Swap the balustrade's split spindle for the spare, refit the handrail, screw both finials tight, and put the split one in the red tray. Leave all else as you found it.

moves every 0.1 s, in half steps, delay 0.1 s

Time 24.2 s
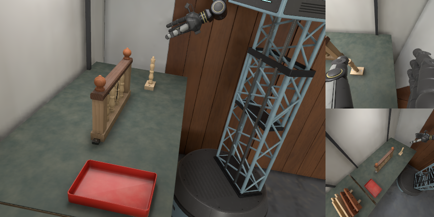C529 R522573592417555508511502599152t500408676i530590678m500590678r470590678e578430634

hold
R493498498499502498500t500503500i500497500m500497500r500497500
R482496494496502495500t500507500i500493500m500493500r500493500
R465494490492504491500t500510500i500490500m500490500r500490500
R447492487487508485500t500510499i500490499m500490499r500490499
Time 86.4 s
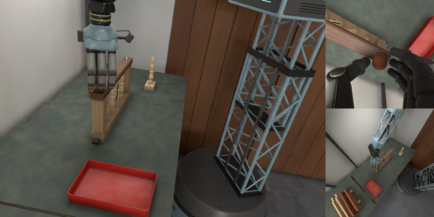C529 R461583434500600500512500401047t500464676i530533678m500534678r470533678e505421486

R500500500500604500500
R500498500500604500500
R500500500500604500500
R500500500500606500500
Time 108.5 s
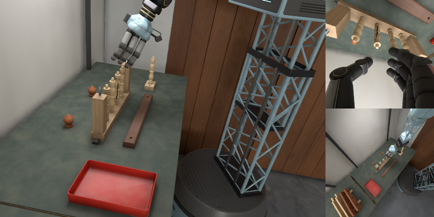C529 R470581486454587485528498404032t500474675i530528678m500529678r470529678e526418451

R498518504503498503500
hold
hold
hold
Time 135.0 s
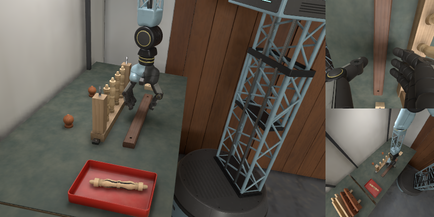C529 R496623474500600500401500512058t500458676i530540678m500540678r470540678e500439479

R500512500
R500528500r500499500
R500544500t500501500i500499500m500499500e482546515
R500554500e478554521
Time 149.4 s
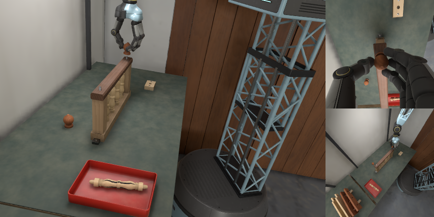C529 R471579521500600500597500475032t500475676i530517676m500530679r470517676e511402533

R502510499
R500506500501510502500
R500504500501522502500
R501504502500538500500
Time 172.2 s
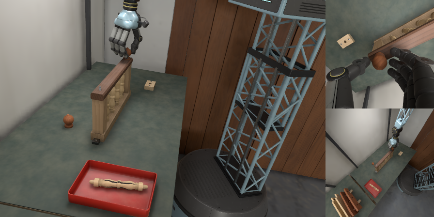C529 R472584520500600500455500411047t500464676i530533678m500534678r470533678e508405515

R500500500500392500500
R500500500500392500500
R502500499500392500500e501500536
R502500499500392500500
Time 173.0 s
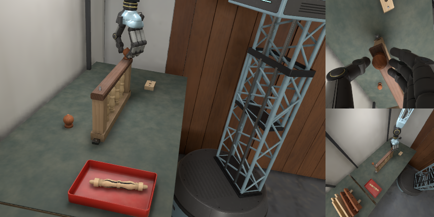C529 R472583520500600500589500454047t500464676i530533678m500534678r470533678e508405531

Rt500507501i500493501m500492500r500492500
R500500500500504500500t500510500i500490500m500490500r500490500
R502500499500516500500t500506500i500494500m500494500r500495500
R500500500500526500500t500501500i500495500m500500499r500495500
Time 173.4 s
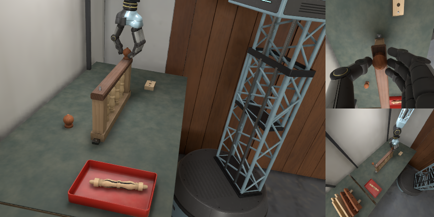C529 R472584520500600500595500470034t500470676i530525678m500527679r470524678e508406535

R500500500500536500500t500509497i500497499m500494498r500497499
R500500500500560500500t500521492i500491497m500488496r500492497e499496467
R501500502500588500500t500531487i500487495m500481494r500487495
R503500500500604500500t500530487m500481494
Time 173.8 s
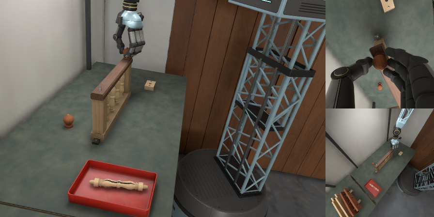C529 R472584521500600500572500431031t500474675i530516676m500528678r470516675e508406529

R504498499500608500500t500528488i500492497m500478493r500492497
R505498496500608500500t500525489i500497499r500497499
R505498493500608500500t500522491i500500501m500478494r500500501
R503498495500608500500t500520492i500503501m500479494r500503501
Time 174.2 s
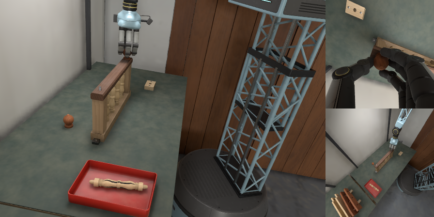C529 R472584521500600500499500400031t500475675i530510673m500530678r470510673e508405522

R502498493500606500500t500518493i500503501m500481495r500503501e502500446
R502498493500606500500t500516494i500503501m500482495r500503501
R499498493500608500500m500481495
R498498494500608500500t500526489i500496499m500476493r500497499
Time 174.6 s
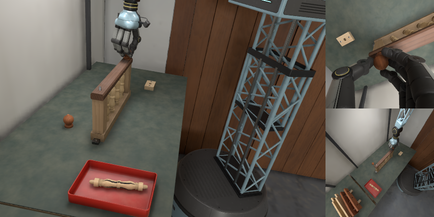C529 R472584521500600500427499432032t500474675i530513675m500529679r470513674e508406512

R498498494500608500500t500528487i500495498r500495498
R498498494500608500500t500529487i500495498m500475492r500495498
R496498495500608500500m500474492
R495498497500608500500t500528488e506512432
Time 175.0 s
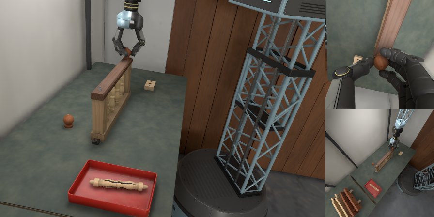C529 R473584521500600500400500497031t500476675i530508673m500530679r470508673e509406505

R493496498500608500500r500499500
R493496498500606500500
R493498501500604500500
R494498502500600500500
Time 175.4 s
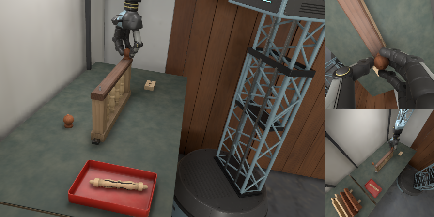C529 R473584520500600500435500576031t500476675i530508673m500530679r470507673e510410489

R494496502500598500500e507522442
R494496505500596500500
R495496507500592500500e506522451
R498496507500590503500e507522455
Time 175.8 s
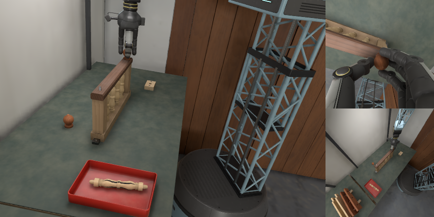C529 R473584519501600500501500600030t500476675i530507672m500530679r470507673e512415477

R494496508500590503500i500499500m500472491
R495496509500590500500
R500496510500590500500
R500496510501590502500
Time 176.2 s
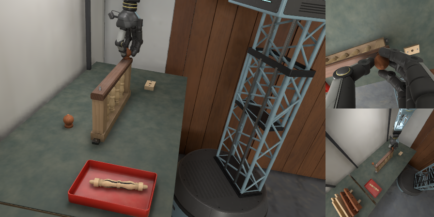C529 R472584519500600499555500584030t500477675i530505672m500531679r470507673e513419470

R500498513500588500500i500504501m500470489e506520469
R505496512500564500500
R506498508500536500500t500525489i500502501m500471490
R506498511500518500500i500499500
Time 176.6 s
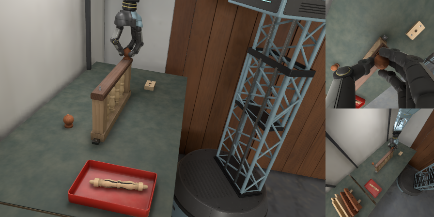C529 R471584519500600499590501544030t500477675i530506672m500531679r470507673e514423465

hold
hold
Rt500515494i500501500m500483495
Rt500501500i500501500m500498500
Rt500499500m500501500r500501500
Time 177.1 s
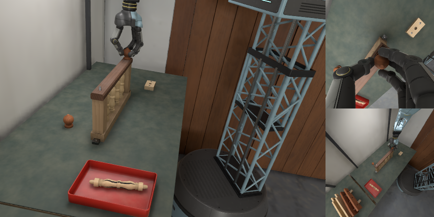C529 R472584519500600499591501542032t500476675i530505672m500531680r470507673e514423465

hold
Rt500502499i500502500m500502500r500502500
R503500503502502499500t500502499i500502500r500502500
Rt500499499i500505501m500505500r500505501
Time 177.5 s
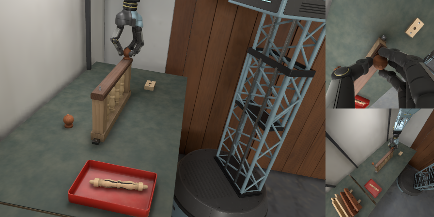C529 R472584520500600499591501541037t500472676i530506672m500532680r470509673e514422465

Rt500494499i500517504m500506499r500516503
Rt500490499i500523505m500508499r500521504
Rt500488499i500521504m500505499r500519504
Rt500494500i500514502m500502499r500512502
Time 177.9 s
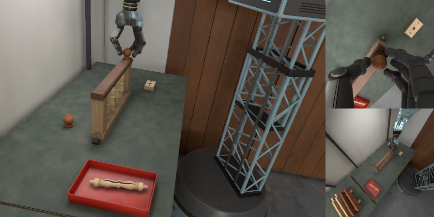C529 R472584521500600500591500541053t500463675i530527677m500540679r470528677e514423464

Rt500499500m500499499r500507501
R500492500t500501501i500504501m500497500
R501478502m500497500r500502501
R499458498500498503500m500497500
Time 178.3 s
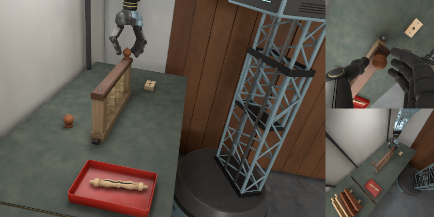C529 R472582521500600500591500541053t500462676i530535678m500538678r470535678e515421464

R498436494500494503500
R492432484499480506500e537446495
R482452466499458514500m500499500e534446506
R474476454500446518500e523444531
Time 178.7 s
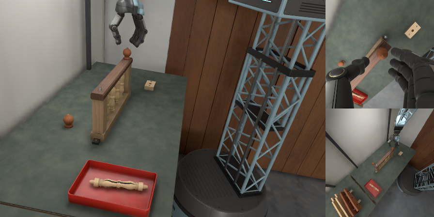C529 R471570518496600499586504551051t500462676i530535678m500536678r470535678e521412464

R474488456503446519500e511450545
R477492460503450519500
R478494461504454517500
R481496461506456516500
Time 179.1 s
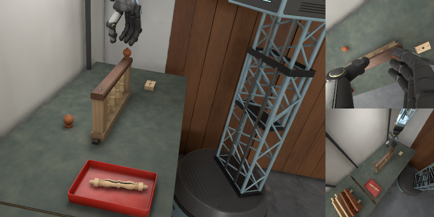C529 R464567507481598496554514583051t500462676i530535678m500536678r470535678e525400473

R482498463506458516500e507494496
R481496464506458516500e515512459
R478496458508452516500e520522439
R473496452513448518500e520524437
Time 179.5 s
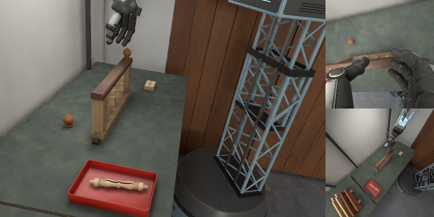C529 R460566498471595493521514597051t500462676i530535678m500536678r470535678e527402467

R469498447518442519500
R464498441523434518500
R463498434526428515500
R461498431527426511500
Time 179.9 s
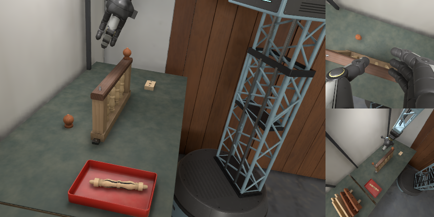C529 R452566486463593491472498596051t500462676i530535678m500536678r470535678e533409452

R461500434529426504500e520532452
R459502435530426499500e512532461
R460502437527430495500e507534468
R463502440525434490500e504538468
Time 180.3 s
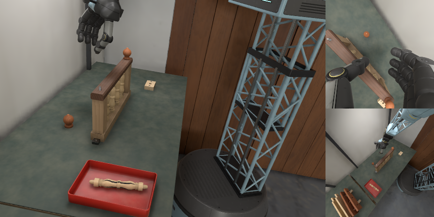C529 R443566471468594492426480564051t500462676i530535678m500536678r470535678e536416443

R463504443523436486500e499548467
R463506443521434485500
R461508441520432481500
R461510441517432480500
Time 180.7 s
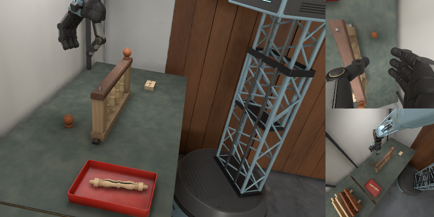C529 R436568458483599496402484516050t500462676i530535678m500536678r470535678e534427437

R464524444513436481500e466566497
R469552450509442482500e457578505
R475582461506454485500e454588510
R484606477502472490500e456594510
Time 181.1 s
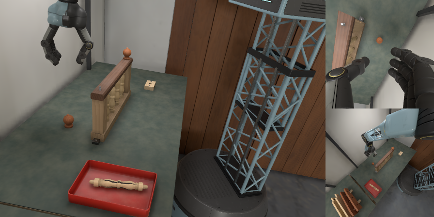C529 R429578448498600500404498472050t500462676i530535678m500536678r470535678e526444437

R494622489499488496500e464594509
R499626498e472588510
R501620502e478582511
R501604502e483570511
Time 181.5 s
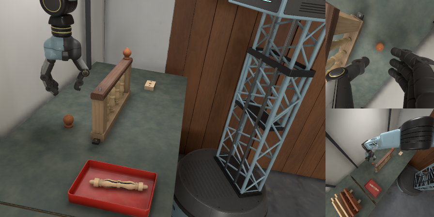C529 R428605446501600501406501466050t500462676i530535678m500536678r470535678e519465439

R500582500e486558512
R500556500e491542505
R501536502
hold
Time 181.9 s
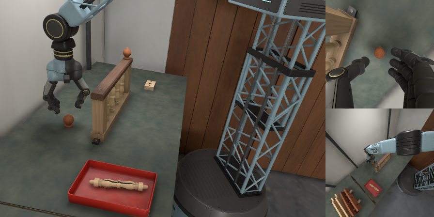C529 R428619446501600500406501466050t500462676i530535678m500536678r470535678e517476441

R500502500
hold
hold
R500512500
R501526502t500502500i500499500m500499500r500499500
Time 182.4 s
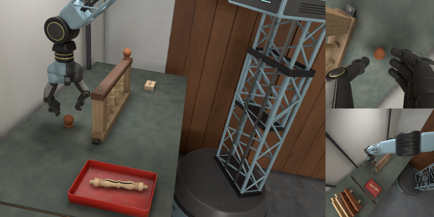C529 R428619446500600500406500467050t500462676i530535678m500536678r470535678e517476441

R500544503t500503500i500498500r500498500
R498552501t500501500i500499500r500499500
R500548503m500499500
R500532503t500502500i500498500m500498500r500498500
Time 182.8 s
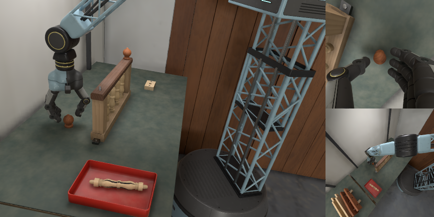C529 R428629446500600500406500467048t500464676i530534678m500535678r470534678e515485444

R504516502t500505500i500495500m500495500r500495500
Rt500509500i500492500m500492500r500491500
R504500502t500511500i500490500m500490500r500489500
Rt500505500i500495500m500495500r500495500
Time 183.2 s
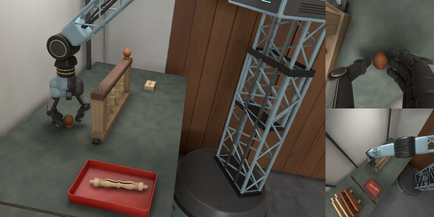C529 R428632447500600500406500467037t500469676i530528678m500529678r470528678e515486444

Rt500499500i500495500m500500499r500496500
Rt500511496i500496498m500493497r500496498
R500498500500498500500t500523491i500491496m500486496r500490496
R500488500500492500500t500531486i500487495m500481495r500486495e503494495
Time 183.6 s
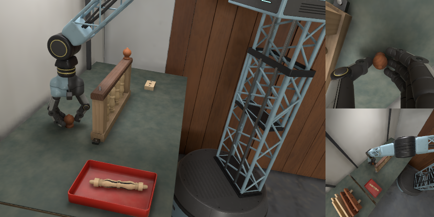C529 R429632447500600500406500466033t500473675i530521677m500529678r470521677e515486444

R500474500500486500500t500527488m500478493
R500456500500474500500t500522491i500493498m500471491r500493498
R498438501500464500500t500517494i500498500
R500420500500454500500t500513495i500500501m500474493r500500501
